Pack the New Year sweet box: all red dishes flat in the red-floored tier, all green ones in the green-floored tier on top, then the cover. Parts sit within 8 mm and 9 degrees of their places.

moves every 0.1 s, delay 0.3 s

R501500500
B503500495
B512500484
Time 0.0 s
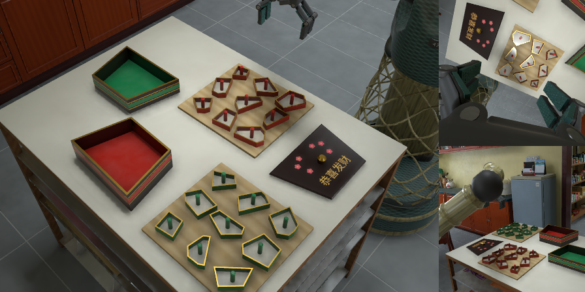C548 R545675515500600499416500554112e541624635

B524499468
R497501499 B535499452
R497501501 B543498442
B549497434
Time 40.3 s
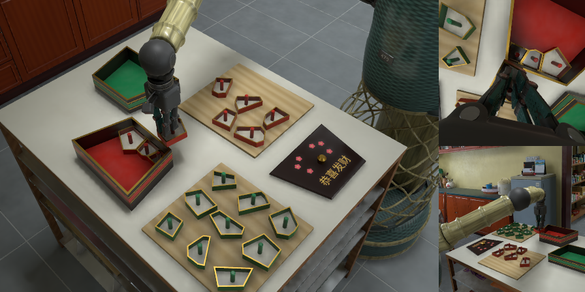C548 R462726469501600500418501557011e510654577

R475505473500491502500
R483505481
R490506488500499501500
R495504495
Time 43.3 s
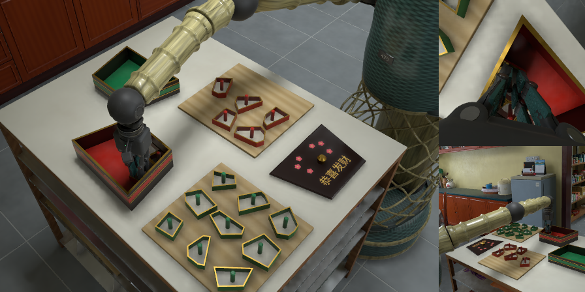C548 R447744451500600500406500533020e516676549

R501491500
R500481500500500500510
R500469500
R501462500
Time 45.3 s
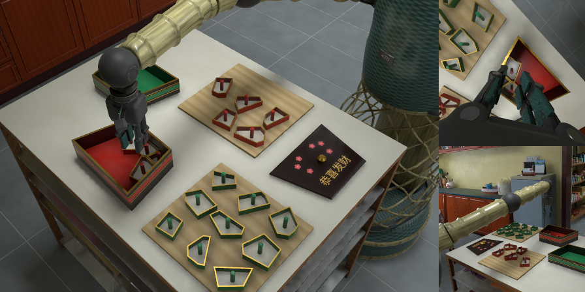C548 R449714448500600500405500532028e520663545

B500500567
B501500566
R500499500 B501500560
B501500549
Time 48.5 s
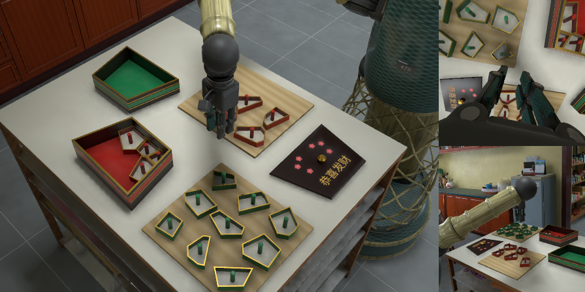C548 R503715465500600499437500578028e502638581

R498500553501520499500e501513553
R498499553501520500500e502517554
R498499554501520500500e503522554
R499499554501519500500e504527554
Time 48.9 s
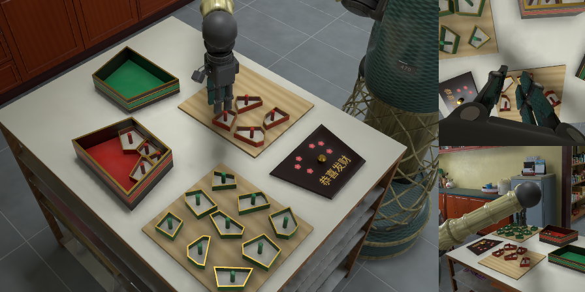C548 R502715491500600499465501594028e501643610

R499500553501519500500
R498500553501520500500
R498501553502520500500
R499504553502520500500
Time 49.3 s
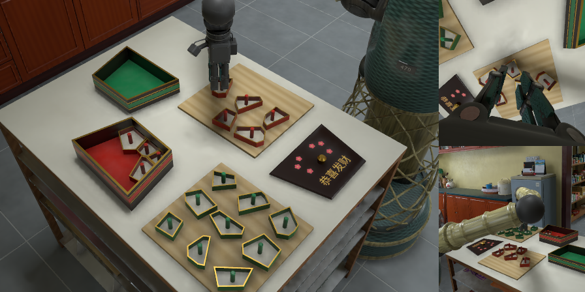C548 R501715511500600499490501599028e502651628

R499512550501519500500
R499521546501517500500
R499532538502515500500
R499539529502512500500e513556522
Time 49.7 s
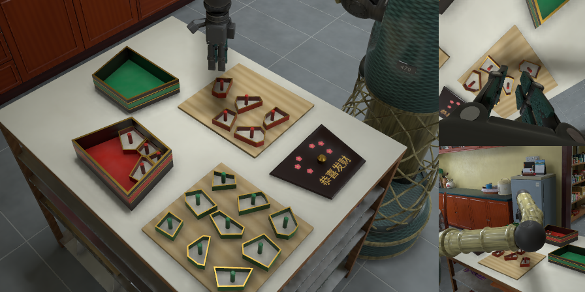C548 R501717536500600499522501598028e507678655

R500540519501508500500e513534518
R501537511501505500500e510518512
R501531505
R501521502
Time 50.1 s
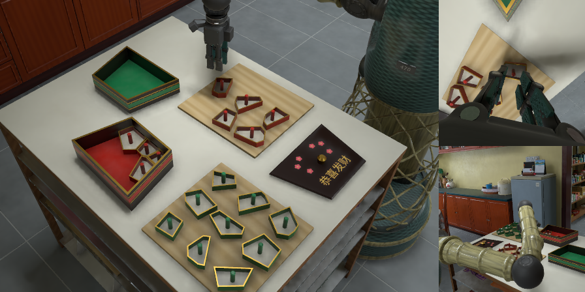C548 R500732548500600499538501592028e512702665

R501509500
hold
hold
hold
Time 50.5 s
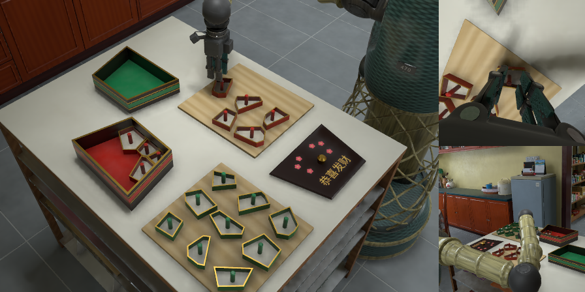C548 R500742550500600500541500591028e514705667

hold
hold
R501499498
hold
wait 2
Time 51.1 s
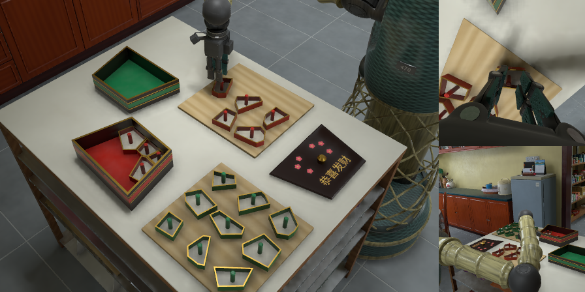C548 R500741550500600500541500591028e514705667

R500507501
R501515500
R501516500
R501512500
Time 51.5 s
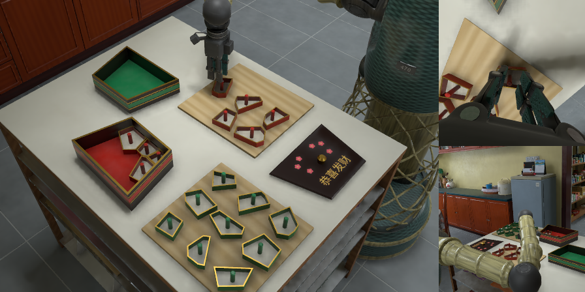C548 R500742550500600500541500591028e514705667

R501506500
hold
hold
R500500499500500500472
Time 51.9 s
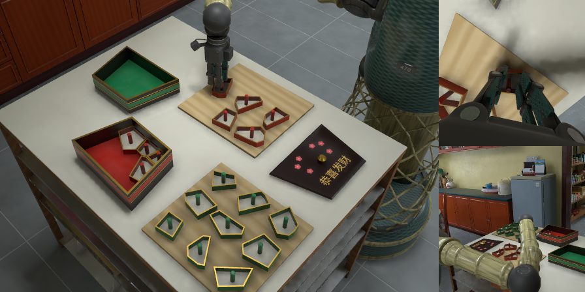C548 R500748550500600500541500591028e515706668

hold
hold
R501499500
hold
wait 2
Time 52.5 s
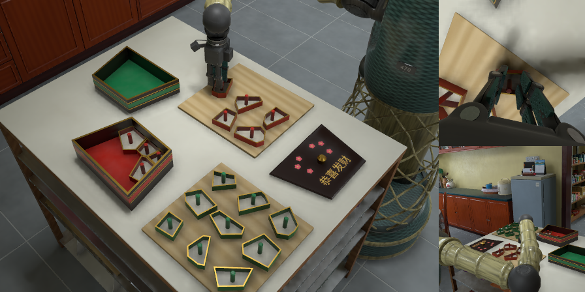C548 R500748550500600500541500591028e515706668

hold
hold
hold
R500488500
R499475498
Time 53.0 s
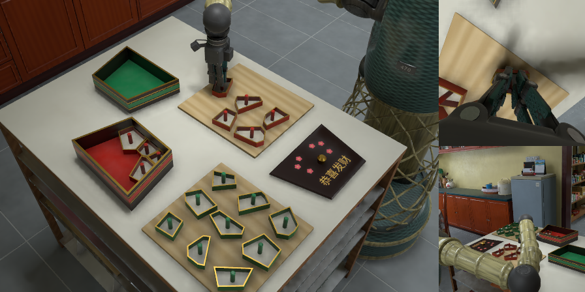C548 R500748550500600500541500591011e515706668

R494463493
R487458486500499500500
R475463477500497500500
R467474469500494500500
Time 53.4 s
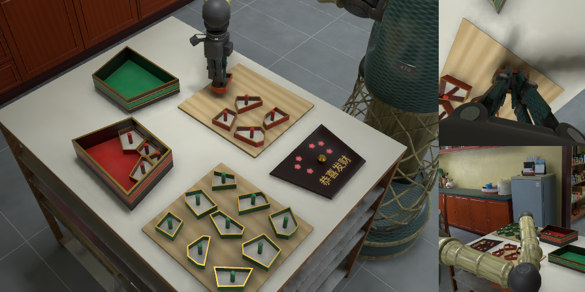C548 R500741549500600500541500591011e514705667

R462485464500492500500
R460493463500490501500
R459498463500489501500
R459500462499489501500
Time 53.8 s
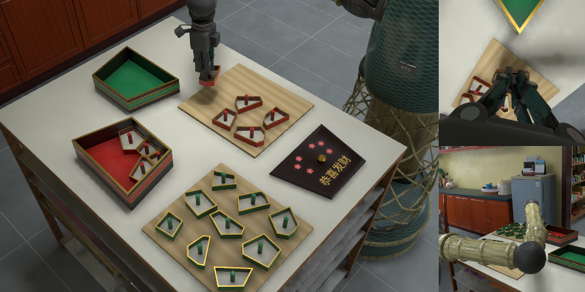C548 R488727538501600500535499594011e508688658

R459501462499489501500
R459500461499489501500
R460500461499489501500e490479452
R460500462499489501500e491485451
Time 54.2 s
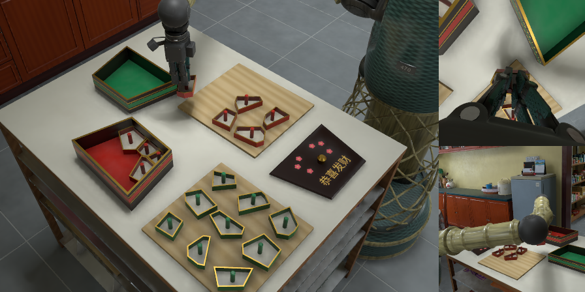C548 R468726520501600501518499598011e500665635

R459501463499490501500e492488450
R458501462499490501500e493492448
R459501463500489501500e494497447
R459501463500489501500
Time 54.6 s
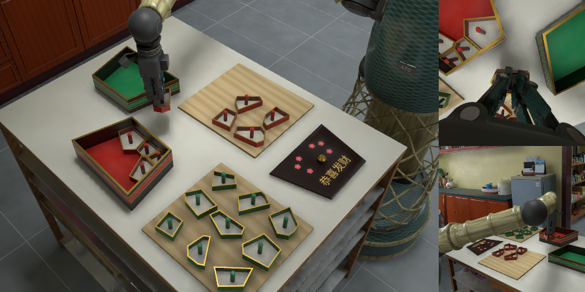C548 R450726504501600500502500600011e497656613

R460501464499490501500
R462502465499491502500
R467504470500494502500e500511451
R473505476500497501500
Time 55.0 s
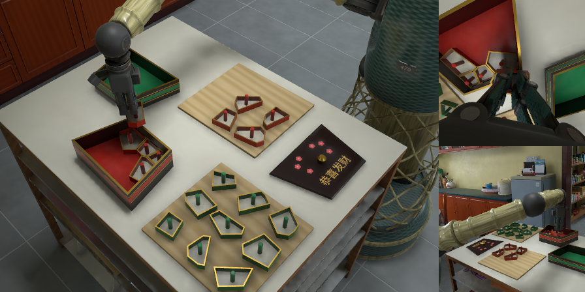C548 R432726488502600500486500599011e495656589

R481507484
R488507491
R495504497
R499501499500499501500
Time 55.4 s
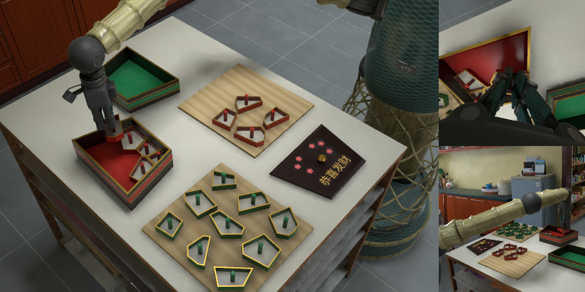C548 R421728477501600500480500598011e495660570

hold
R501499500
R501500501
R500504501
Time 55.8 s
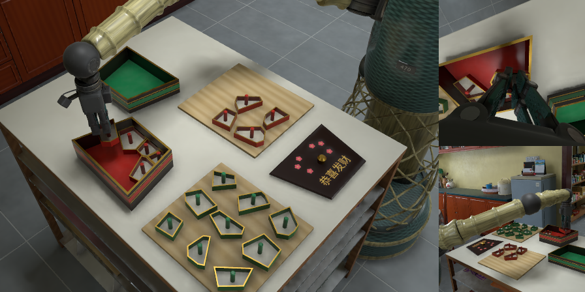C548 R419729476500600500480500598011e495661568

R500508500
R500512500
R501514500
R501515501
R501515501
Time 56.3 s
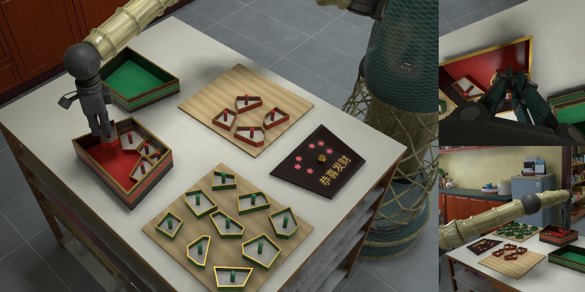C548 R419732476500600500480500598011e495662568

R501515502
R502514502e498509506
R502511502e498508505
R501508502
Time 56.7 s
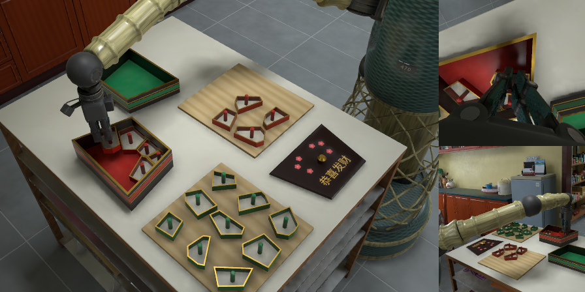C548 R419739476500600500480500598011e494665568

R501505501
R501503501
hold
hold
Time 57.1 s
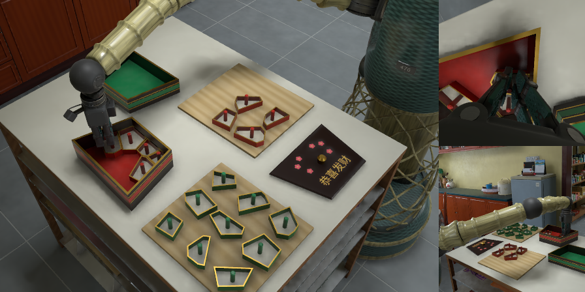C548 R419744477500600500480500598011e494667569

hold
R501499500500500500510
R501499500500500500507
hold
hold
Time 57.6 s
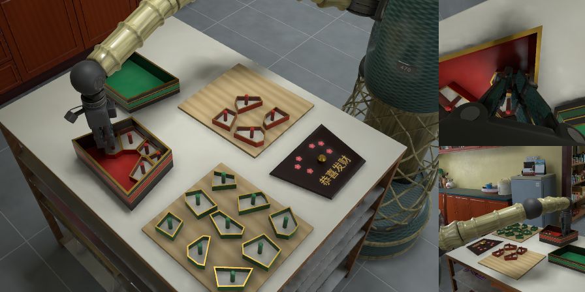C548 R419745477500600500480500598011e494667569

R501494500
R502484501
R512476505500502500510
R527473511500505500500
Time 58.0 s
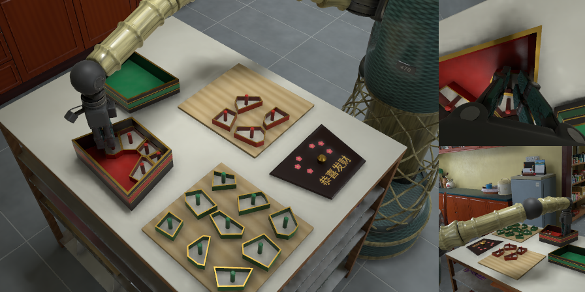C548 R419745477500600500480500598018e494667569

R539477516500509500500e501480542
R543486517500514500500e501485543
R542494517500517500500e501490539
R542498517500518499500
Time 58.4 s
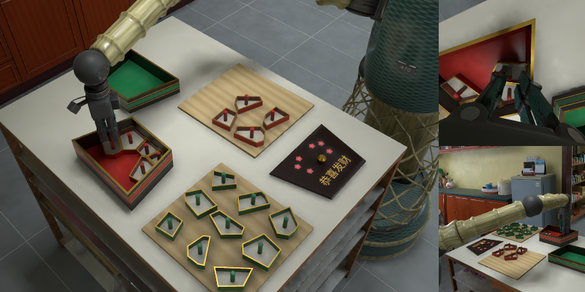C548 R427735481500600500485500599028e494659581

R541498519500519499500
R541499519501519499500
R542499518501519499500e503498530
R542500517500519499500e503501530
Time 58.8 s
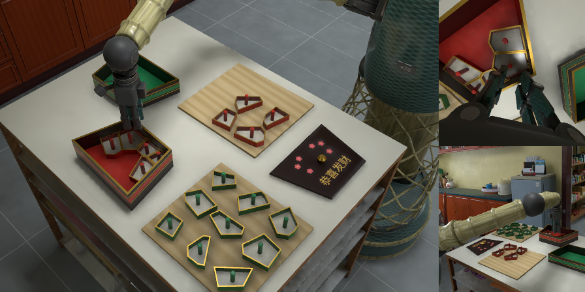C548 R444733488499600499509501600028e495655598

R541500518500519499500e504500528
R541499518500519499500e504500526
R542499517501519499500e504502525
R541499517501519500500e504503524
